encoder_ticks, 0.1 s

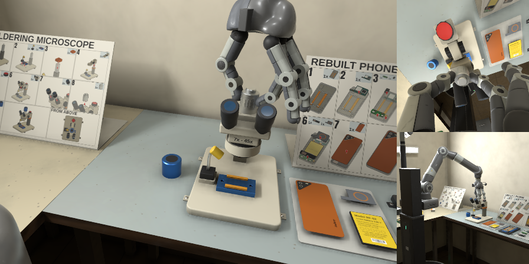R joints -6 29 -43 103 5 66 51, 529 -256 235, 1 -2 -100, -44 -90 1, 26, tips 0 -27 174, 30 94 176, 0 22 177, -30 95 176. Torso joints 760. Base. Camera 33 -235 407, 87 13 -47, 18 -98 5
1982,2377,1555,3216,2100,2800,2633,26,0,-27,174,30,94,176,0,22,177,-30,95,176,760,0,0,2048

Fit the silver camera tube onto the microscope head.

1981,2377,1554,3216,2096,2803,2635,11,0,2,163,30,94,176,0,-21,155,-30,95,176,760,0,0,2048
